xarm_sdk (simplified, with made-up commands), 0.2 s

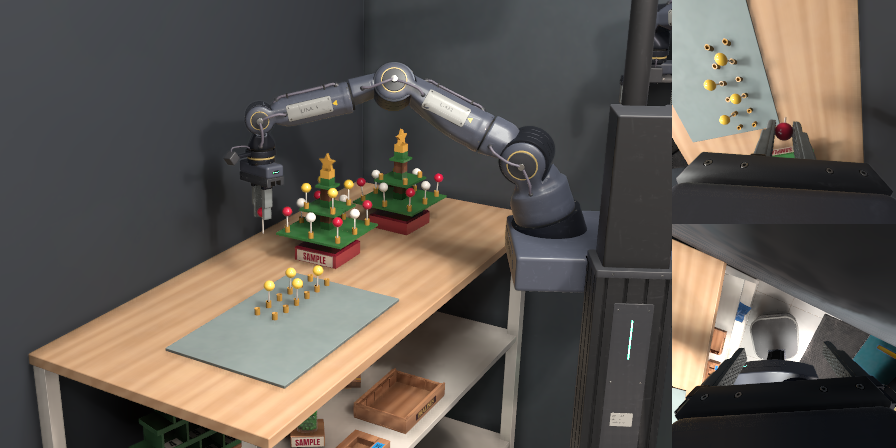R 358 -118 360, 0 0 -100, 0 -100 0, 110. L 63 802 170, -7 -1 -100, 71 70 -6, 23. Base. Camera -2098 464 962, 93 7 -35, 8 -100 0
right.set_servo_cartesian([358.0, -118.2, 360.1, 179.9, 0.1, 0.0])
right.set_gripper_position(850)
left.set_servo_cartesian([62.8, 801.7, 170.3, -176.4, -2.4, 134.1])
left.set_gripper_position(179)
base.move(0.0, 0.0, 0.0)

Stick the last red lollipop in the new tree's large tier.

left.set_servo_cartesian([120.5, 804.2, 175.7, -176.3, -2.4, 134.9])
left.set_gripper_position(170)
